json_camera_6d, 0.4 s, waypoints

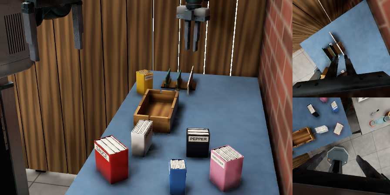R -230 -124 988, 0 92 40, -65 30 -69, 128. L 188 -209 1588, -1 92 39, 83 23 -52, 26. Base. Camera 627, 0 -92 -40
{"right": {"position": [-0.230, -0.124, 0.988], "rotation": [0.758, 0.262, -0.598, -0.653, 0.302, -0.695], "gripper": 0.128}, "left": {"position": [0.188, -0.209, 1.588], "rotation": [0.564, -0.320, 0.762, 0.826, 0.226, -0.516], "gripper": 0.026}, "base": [0.000, 0.000, 0.000]}

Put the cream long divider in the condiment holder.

{"right": {"position": [-0.230, -0.124, 0.988], "rotation": [0.758, 0.261, -0.598, -0.653, 0.302, -0.695], "gripper": 0.128}, "left": {"position": [0.193, -0.114, 1.649], "rotation": [0.198, -0.388, 0.900, 0.980, 0.079, -0.182], "gripper": 0.026}, "base": [0.000, 0.000, 0.000]}
